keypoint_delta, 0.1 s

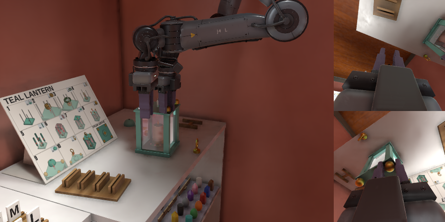R 1 335 1109, -1 100 0, -66 0 -75, 32. L -57 278 883, 0 100 0, 19 0 98, 24. Base. Camera 522, 0 30 96, 100 0 0

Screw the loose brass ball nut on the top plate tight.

R501500500485500489515500511 L500500500 B500500500
